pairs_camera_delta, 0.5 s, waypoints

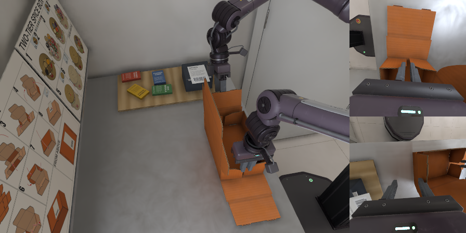R 175 -95 971, 11 88 47, 13 46 -88, 57. L 226 160 800, 2 65 76, -99 13 -9, 12. Base. Camera 1653, -5 -66 -75

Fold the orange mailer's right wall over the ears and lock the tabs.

R: position x=+8 y=+46 z=-29 rotation rx=+0.4 ry=+0.0 rz=-0.1 grip=+1 | L: position x=+2 y=+6 z=+5 rotation rx=-0.2 ry=+0.6 rz=-0.2 grip=+2 | base forward=+0 left=+0 turn_left=+0.0
